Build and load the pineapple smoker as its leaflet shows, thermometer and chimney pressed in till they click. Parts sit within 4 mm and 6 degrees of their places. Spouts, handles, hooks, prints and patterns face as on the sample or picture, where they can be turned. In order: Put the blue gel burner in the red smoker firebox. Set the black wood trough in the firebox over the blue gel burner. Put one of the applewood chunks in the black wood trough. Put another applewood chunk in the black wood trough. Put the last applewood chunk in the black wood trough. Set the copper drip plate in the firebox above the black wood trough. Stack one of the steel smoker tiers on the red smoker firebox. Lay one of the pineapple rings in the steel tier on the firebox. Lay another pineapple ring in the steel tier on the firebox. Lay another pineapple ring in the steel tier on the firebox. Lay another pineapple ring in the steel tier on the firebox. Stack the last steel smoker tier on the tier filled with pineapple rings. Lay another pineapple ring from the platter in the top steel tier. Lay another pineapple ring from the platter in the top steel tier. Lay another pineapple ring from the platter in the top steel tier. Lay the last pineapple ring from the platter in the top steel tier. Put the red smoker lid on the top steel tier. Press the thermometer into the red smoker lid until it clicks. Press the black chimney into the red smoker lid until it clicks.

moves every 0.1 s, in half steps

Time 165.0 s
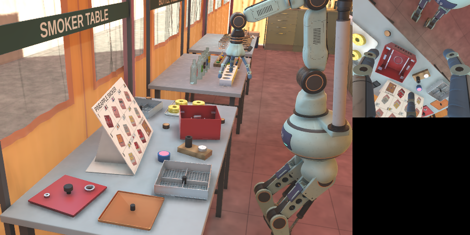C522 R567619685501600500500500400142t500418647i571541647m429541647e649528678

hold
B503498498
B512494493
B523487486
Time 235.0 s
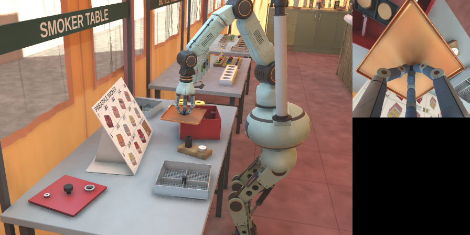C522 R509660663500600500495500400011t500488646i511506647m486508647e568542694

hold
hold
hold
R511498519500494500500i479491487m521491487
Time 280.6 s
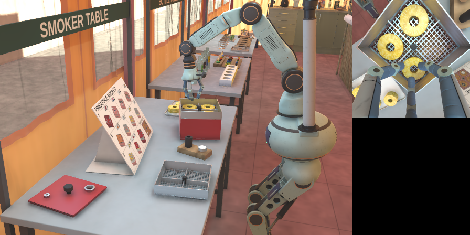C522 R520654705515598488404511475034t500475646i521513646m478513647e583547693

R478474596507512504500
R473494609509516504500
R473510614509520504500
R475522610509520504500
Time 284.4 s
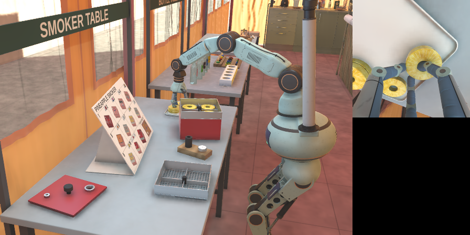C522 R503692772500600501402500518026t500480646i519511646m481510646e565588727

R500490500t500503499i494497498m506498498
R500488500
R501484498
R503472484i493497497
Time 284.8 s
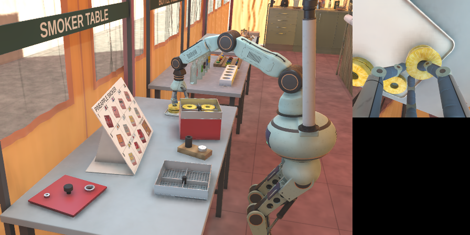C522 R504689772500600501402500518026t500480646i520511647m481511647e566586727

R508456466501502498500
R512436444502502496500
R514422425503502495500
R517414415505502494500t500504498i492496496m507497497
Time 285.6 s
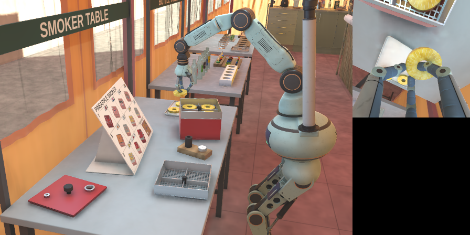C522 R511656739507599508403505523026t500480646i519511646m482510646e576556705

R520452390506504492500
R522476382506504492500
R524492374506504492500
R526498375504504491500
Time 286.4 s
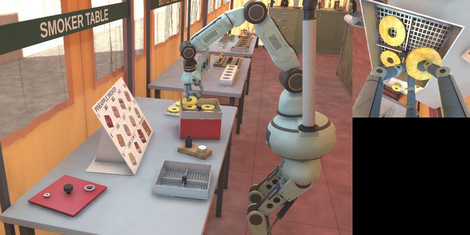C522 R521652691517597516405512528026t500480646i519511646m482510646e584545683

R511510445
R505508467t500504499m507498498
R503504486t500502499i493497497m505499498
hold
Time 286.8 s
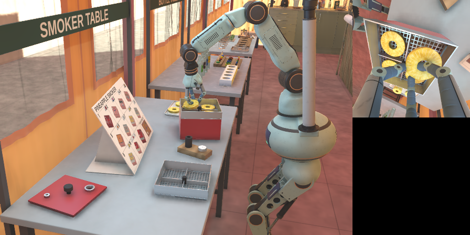C522 R522654685518597517405512528026t500480646i519511646m481511646e584545680

R501500498i492497497
hold
hold
hold
R500514500
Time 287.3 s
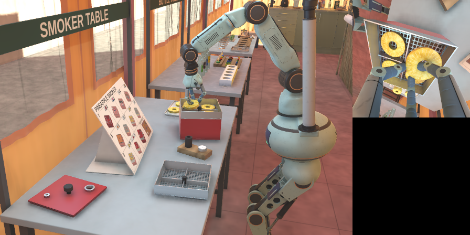C522 R522654685517597516405512528026t500480646i519511646m481511646e584545680

R499530497
R499540497499500502500
R500538500
R501530503
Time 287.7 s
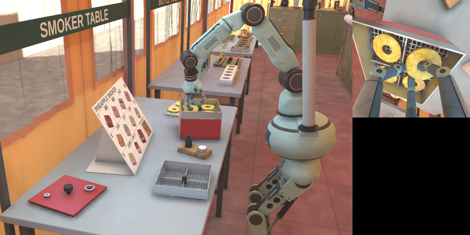C522 R522662685517597516405512528026t500480646i519511646m481511646e581547680

R500524500
R500514500
R500506500
hold
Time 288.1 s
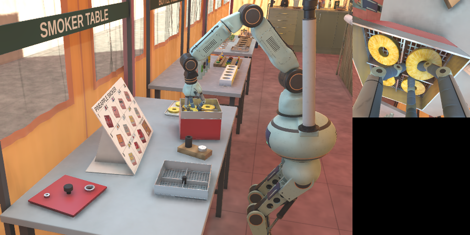C522 R522665685517597516405512528026t500480646i519511646m481511646e579549680

hold
R500502500i494498498m504499499
Rt500501500i498499499m501500500
R500500500t500499500i501501500m499501500
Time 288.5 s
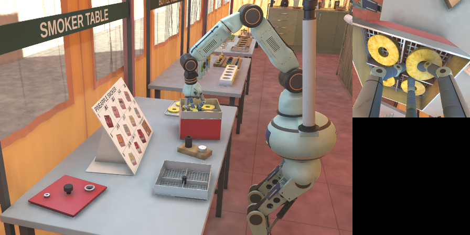C522 R522665685517597516405512528028t500480646i520512647m481511646e579549680

R500496500t500497500i503502500m497502500
R500490500t500496500i503502500
R500484500i502501500
R500476500t500497500
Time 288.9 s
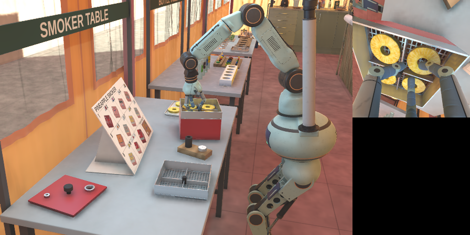C522 R522662685517597516405512528034t500476646i523513647m478513646e580548680

R500468500t500498500
R500468500t500498500m499500500
R500474500
R500484500
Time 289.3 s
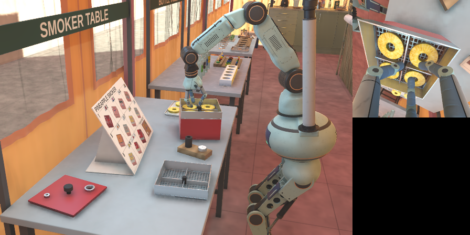C522 R522656685517597516405512528036t500474646i523513647m477513646e583546680

hold
hold
hold
hold
R497490474498494499500t500493500i507504500m494504500
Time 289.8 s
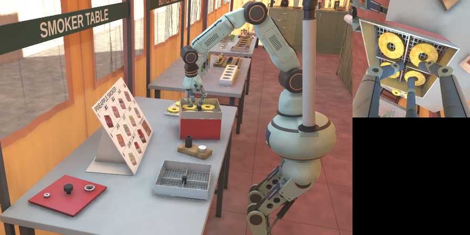C522 R522656684517597516405512527037t500473646i523513647m477513646e583546680

R493480446496486498500
R488480416494474499500
R486488395490462497500t500498500i502501500
R485496386490454497500
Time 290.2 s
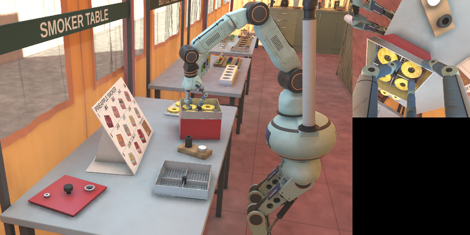C522 R519652665515598514401514504051t500467646i529517647m471517646e583546674

R485502386488450497500
R486512391487450498500
R486524395487448498500
R486530402487448498500
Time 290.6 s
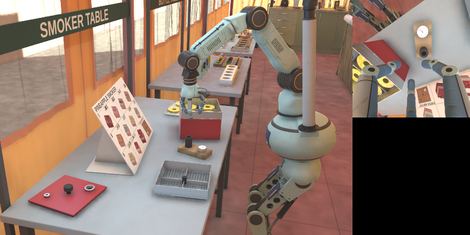C522 R516656641512599511407515465051t500466646i529517647m471517646e579550664

R487532407489448499500
R489532408489448499500
R489532408488448501500
R487530409490448502500
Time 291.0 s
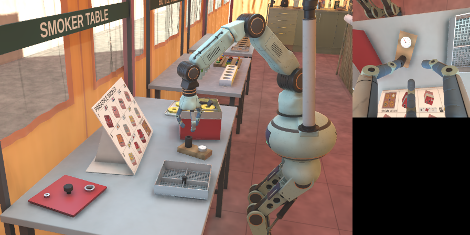C522 R513663621508599508428511431051t500466646i529517647m471517646e575557655

R487530409492448503500
R487532407492448503500
R488534405492448503500
R486534400492448503500
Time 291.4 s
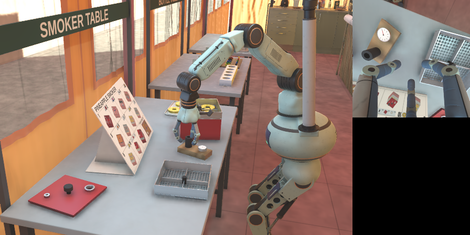C522 R510670601504600505460506408051t500466646i529517647m471517646e571566644

R486534395492448503500
R486536395494450504500
R486536395494454504500
R487532407494462504500
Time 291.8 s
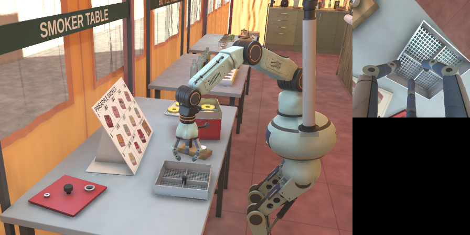C522 R507677578502600502495502400051t500466646i529517647m471517646e568581631

R489528421496472503500
R492522438496482503500
R493516454497490501500
R496506476499496502500
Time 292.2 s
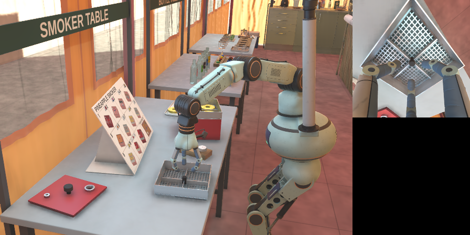C522 R506682566501600500508500400051t500466646i529517647m471517646e567596623

R497504492
R498500499
hold
hold
hold
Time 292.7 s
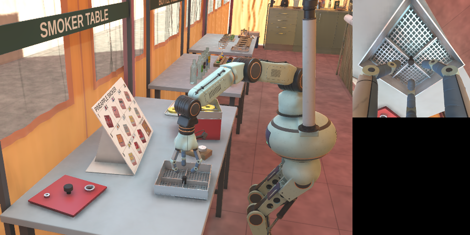C522 R505682565500600500508500400051t500466646i529517647m471517646e568597622

R501522503498498499500t500505500i496497500m504498500
R501542503
R501546503i495497500m504498500
R500536500t500504500i495498500m504498500
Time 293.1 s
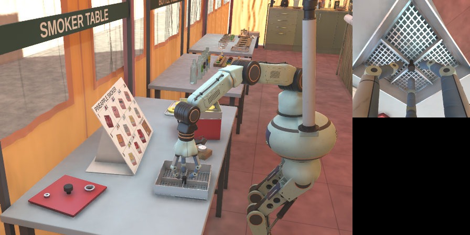C522 R506689566500600500509500400041t500471646i525514647m475515646e567600622

R500524500t500504500i495498500m504498500
R500510500t500504500i495497500m504497500
Rt500504500i495497500m504497500
Rt500504500i495497500m504497500
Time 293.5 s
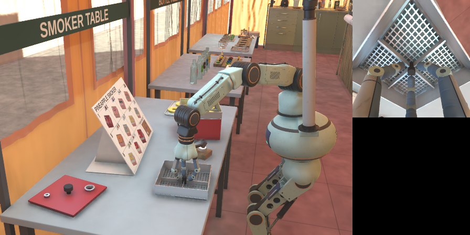C522 R506692566500600500509500400030t500477646i519511647m480512646e566601622

R498500499t500504500i495497500m504498500
Rt500504500i495497500m504498500
Rt500504500i495497500m504498500
Rt500504500i495497500m504498500
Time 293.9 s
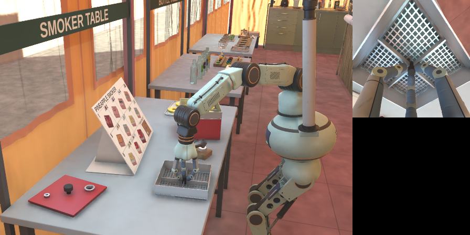C522 R505692566500600500509500400019t500482646i514508647m484509647e566602622

Rt500504500i499499499m504498500
Rt500504500i500500499m504497500
Rt500504500m501500500
hold
Rt500505497i491494495m509495495
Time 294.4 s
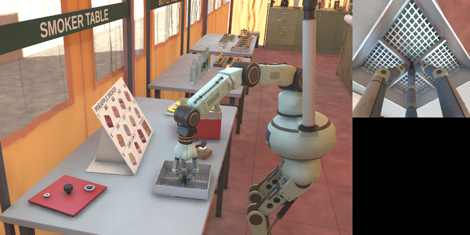C522 R505692566500600500509500400014t500486646i514508646m487508647e566602622

Rt500511494i483490490m517489490
hold
R500492500i485492492m515491491
R500482504
R502468519t500511494i484492491m516491490
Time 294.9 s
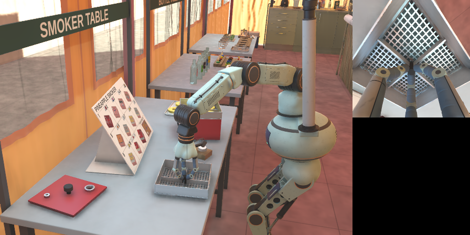C522 R506690566500600500509500400012t500487646i512507646m487507646e567601622

R504454538t500513493i482491489m518490489
R507440563500498500500t500514492i480490487m520489487
R509432582500496500500t500515491i479489486m521488486
R511426596500494500500i479489487
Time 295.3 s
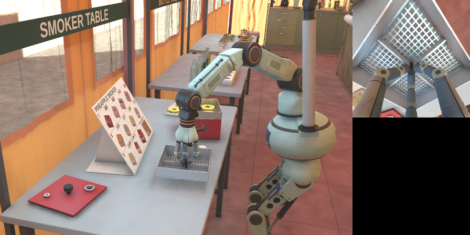C522 R507678581500600499511499401011t500487646i512507646m488507646e568583630

R513426602
R510426603501496498500
R511428605501494498500
R511430605500494500500
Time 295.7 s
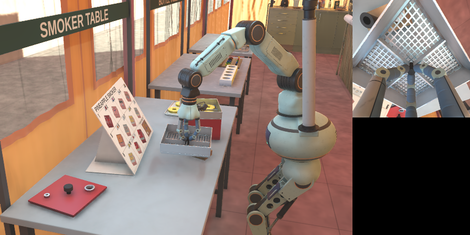C522 R510664603500600499515499401011t500487645i512507646m487507646e573563645

R510430607500494500500
R510430607503494499500
R512434608503494499500
R513450611501494498500
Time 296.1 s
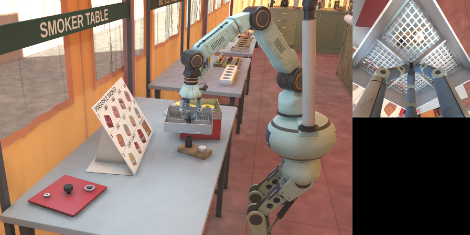C522 R512650626500600499519499402011t500487645i512507646m487507646e581549660

R512468617501494498500
R512484622502494501500
R512492622502494501500
R513496620501494498500
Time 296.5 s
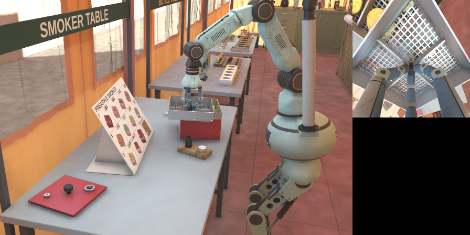C522 R515648652500600498523498403011t500487645i512507646m487507646e588543672

R510496616501494498500
R511496605
R510498589502498501500
R508502571
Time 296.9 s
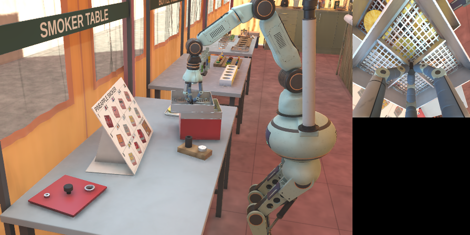C522 R517648674500600498526498403011t500487645i512507646m487507646e591540680

R505502554502498501500
R503500530
R502498514
hold
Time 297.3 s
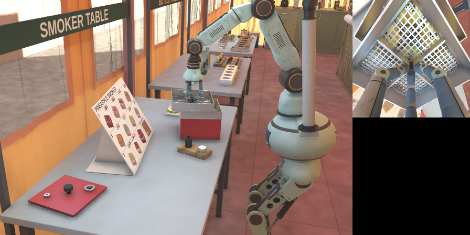C522 R517649680500600499527499404011t500487645i512507646m487507646e592540682

hold
R500496500
hold
hold
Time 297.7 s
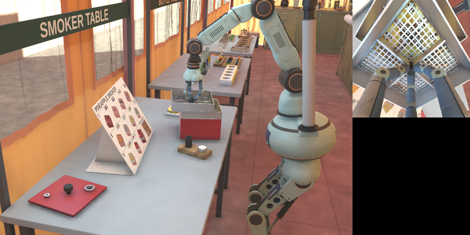C522 R517649680500600499527499404011t500487645i512507646m487507646e591540682

R512496512i479490487m522489486
R525496526
R534496535499500497500
R538496536499498497500
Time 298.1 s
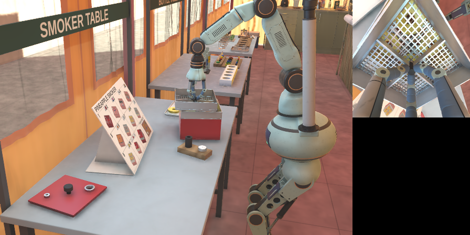C522 R523649686501600498527498404011t500487645i512507646m488507646e594539683

R535496533
R531496528
R523496522
R516498517
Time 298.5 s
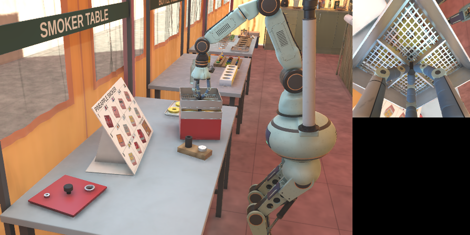C522 R529649691501600498527498404011t500487645i512507646m488507646e599537685

R509506509
R504514502
R500518500
R500516500
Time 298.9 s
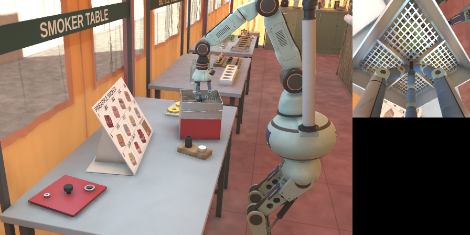C522 R529653692501600498527498404011t500487645i512507646m488507646e598537685

R499508502
R499504502
R500502500
R500502500
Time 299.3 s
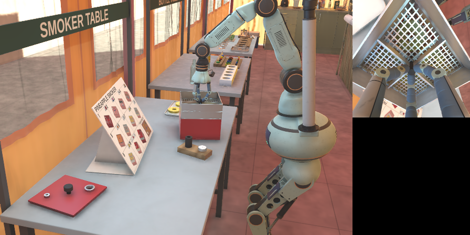C522 R529655692501600498527498404011t500487645i512507646m488507646e596538686

Rt500514493
Ri478490486
hold
hold
R500496500
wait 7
R500500500t500510495i484493491m516492491
R500502500t500503499i495498498m505497498
R501504498t500499500i501501500m499501500
Rt500497500i503502500m497502500
Rt500495500i505503500m496503500
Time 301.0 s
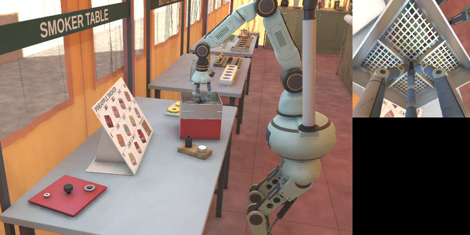C522 R529655692501600498527498404015t500485646i513508646m486508647e596538686

Rt500487500i511507500m490506500
Rt500485500i513507500
Rt500486501i512507501m494503500
Ri508505501m498501500
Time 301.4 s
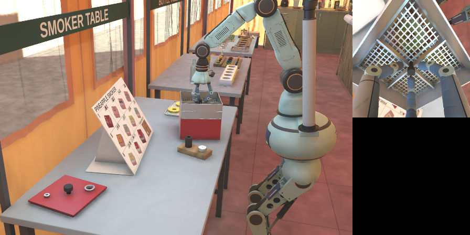C522 R529655692501600498527498404040t500471646i524514646m477514647e596538686

Rt500501501i506503501
Rt500504500i500500501
Ri496498500
Rt500502500i495497500
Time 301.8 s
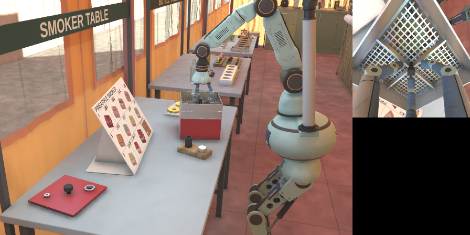C522 R529655692501600498527498404042t500472646i527516647m477514647e596538686

hold
hold
R500498500
R499496502
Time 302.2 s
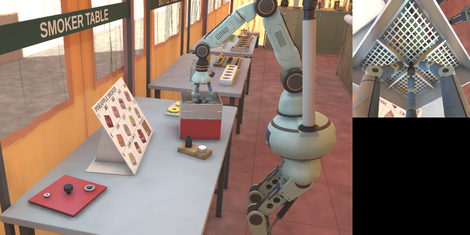C522 R529655692501600498527498404039t500473647i524514647m477514647e596538686

R499492502
R500482500
R502462501
R501446512500502500500
